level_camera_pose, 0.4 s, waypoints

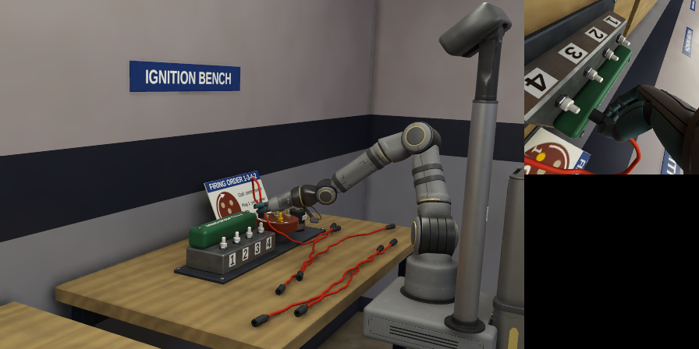R 11 403 1781, -58 33 75, -79 0 -61, 13, tips 13 26 105, 18 50 106, 3 51 106. Base. Camera 556, 1 16 99, 100 -3 0
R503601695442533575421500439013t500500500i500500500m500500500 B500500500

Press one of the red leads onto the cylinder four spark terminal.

R503602697442531575421500439000t501520493i499484494m500493497
